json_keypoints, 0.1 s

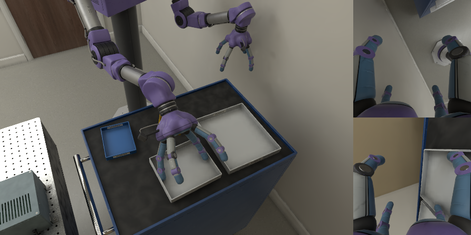R 928 -488 1061, 80 -27 -53, -13 79 -60, 195, tips 0 -103 179, 119 2 174, 2 117 174, -103 0 179. L 604 258 891, 0 0 -100, 0 -100 0, 195, tips 0 110 179, 110 0 179, 0 -110 179, -110 0 179. Camera 1148 -818 1756, -43 48 -76, 73 68 2
{"right": {"points": [831.4, -456.3, 1125.4, 942.0, -573.5, 1126.0, 913.3, -403.4, 997.0], "thumb": [0.0, -102.7, 178.9], "index": [118.5, 2.4, 173.6], "middle": [2.5, 117.1, 174.4], "ring": [-102.6, 0.0, 179.1]}, "left": {"points": [603.6, 258.1, 1010.8, 604.1, 150.4, 890.8, 604.1, 365.8, 890.8], "thumb": [0.0, 109.8, 178.8], "index": [109.9, 0.0, 178.8], "middle": [0.0, -109.9, 178.8], "ring": [-109.9, 0.0, 178.8]}}

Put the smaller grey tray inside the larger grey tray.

{"right": {"points": [832.6, -447.5, 1156.7, 943.4, -564.7, 1157.4, 914.7, -394.6, 1028.4], "thumb": [0.0, -102.4, 179.2], "index": [133.0, -6.6, 165.4], "middle": [-7.2, 131.8, 166.4], "ring": [-102.9, 0.0, 179.0]}, "left": {"points": [603.5, 258.2, 1010.9, 604.0, 150.5, 890.9, 604.0, 365.9, 890.9]}}
